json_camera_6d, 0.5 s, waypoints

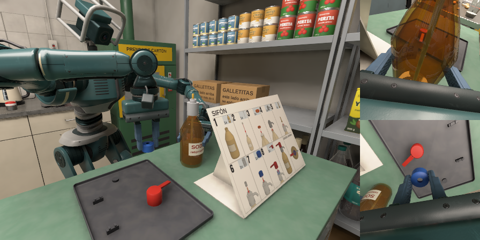R -87 64 494, 0 96 29, -89 13 -44, 33. L 45 80 709, -40 50 -77, -91 -12 39, 92. Base. Camera 382, 1 -96 -29
{"right": {"position": [-0.087, 0.064, 0.494], "rotation": [0.459, 0.260, -0.850, -0.889, 0.133, -0.439], "gripper": 0.033}, "left": {"position": [0.045, 0.080, 0.709], "rotation": [-0.106, -0.860, -0.499, -0.912, -0.116, 0.394], "gripper": 0.092}, "base": [0.000, 0.000, 0.000]}

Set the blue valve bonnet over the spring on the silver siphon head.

{"right": {"position": [-0.020, -0.075, 0.556], "rotation": [0.886, 0.139, -0.443, -0.464, 0.257, -0.847], "gripper": 0.000}, "left": {"position": [0.045, 0.080, 0.709], "rotation": [-0.107, -0.860, -0.498, -0.912, -0.115, 0.394], "gripper": 0.082}, "base": [0.000, 0.000, 0.000]}
